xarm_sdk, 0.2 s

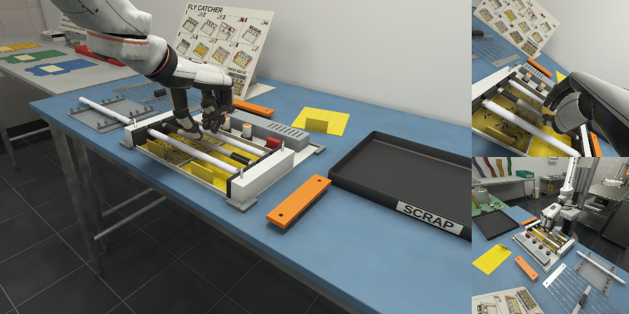R 636 236 74, 20 -1 -98, 98 0 20, 17, tips 22 47 176, 34 86 178, 9 86 178, -14 57 94, -31 56 85. Base. Camera 182 -231 380, 67 55 -50, 64 -77 1
arm.set_servo_cartesian([636.3, 235.5, 74.4, 168.6, 0.3, 89.7])
arm.set_gripper_position(106)
arm.move_thumb(21.6, 47.5, 176.3)
arm.move_index(33.5, 85.7, 177.9)
arm.move_middle(8.8, 86.0, 178.0)
arm.move_ring(-13.9, 57.2, 93.6)
arm.move_little(-30.5, 55.6, 84.6)
base.move(0.0, 0.0, 0.0)

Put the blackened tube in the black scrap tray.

arm.set_servo_cartesian([636.1, 236.2, 67.0, 168.2, 0.3, 89.7])
arm.set_gripper_position(105)
arm.move_thumb(21.6, 47.4, 176.3)
arm.move_index(33.6, 86.1, 177.9)
arm.move_middle(8.8, 86.3, 177.6)
arm.move_ring(-14.7, 57.3, 93.7)
arm.move_little(-30.3, 55.7, 84.6)
base.move(0.0, 0.1, 0.0)
